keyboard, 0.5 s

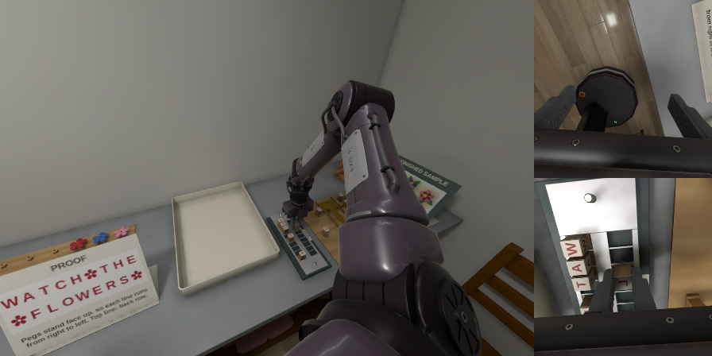R 118 621 559, 0 100 0, 92 0 40, 19. L -469 374 -32, 0 100 0, -1 0 100, 110. Base. Camera 666, 0 58 82, 100 0 0

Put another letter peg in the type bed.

R> f4 x19
